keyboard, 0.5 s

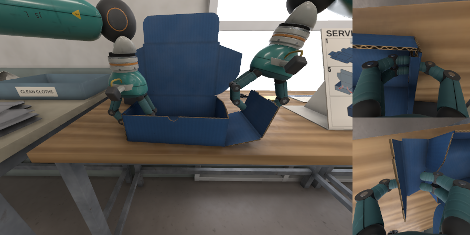R 185 132 315, -24 97 3, -96 -24 11, 33, tips 0 -26 130, 12 24 131, -12 24 131. L -113 182 323, 1 100 5, -99 0 11, 4, tips 0 12 128, 12 -9 128, -12 -9 128. Base. Head -1 26. Camera 200, 0 44 90, 100 0 0

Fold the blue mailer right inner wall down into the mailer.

R> a66 r32 w8 k2 l19 x1 L> x4
